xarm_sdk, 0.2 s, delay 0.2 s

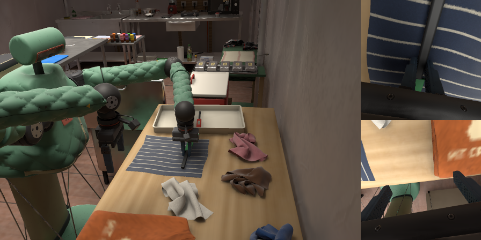R 497 -406 217, 0 0 -100, 0 -100 0, 110. L 694 -73 16, 0 0 -100, -100 10 0, 15. Base. Camera 799 -1164 746, -10 88 -46, 99 9 -4
right.set_servo_cartesian([496.5, -406.4, 216.8, -179.9, 0.1, 0.1])
right.set_gripper_position(850)
left.set_servo_cartesian([693.6, -73.4, 15.7, -179.9, 0.1, -95.6])
left.set_gripper_position(115)
base.move(0.0, 0.0, 0.0)

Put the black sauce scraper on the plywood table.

right.set_servo_cartesian([496.4, -406.7, 216.8, -179.9, 0.1, 0.1])
left.set_servo_cartesian([694.4, -73.0, 16.6, -179.6, -0.1, -95.6])
left.set_gripper_position(231)
base.move(0.0, -0.2, 0.0)
